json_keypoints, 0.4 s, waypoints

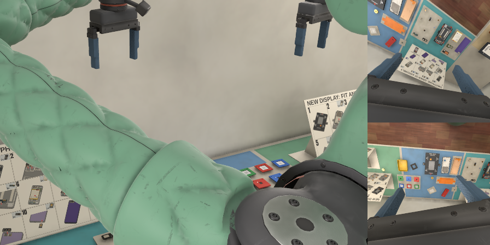R 510 -590 611, 0 0 -100, 0 100 0, 110. L 802 -159 596, 0 0 -100, 0 100 0, 110. Base. Camera -80 564 942, 61 -68 -41, -73 -68 4
{"right": {"points": [510.8, -590.5, 731.0, 510.3, -655.2, 610.9, 510.6, -525.2, 611.1]}, "left": {"points": [802.6, -159.1, 716.3, 802.3, -93.8, 596.4, 802.4, -223.8, 596.2]}, "base": [0.0, 0.0, 0.000]}

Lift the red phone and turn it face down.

{"right": {"points": [510.0, -588.7, 732.1, 509.7, -653.6, 612.0, 510.0, -523.6, 612.2]}, "left": {"points": [801.6, -157.4, 717.1, 801.4, -92.3, 597.2, 801.5, -222.3, 597.1]}, "base": [9.3, -19.7, 0.000]}
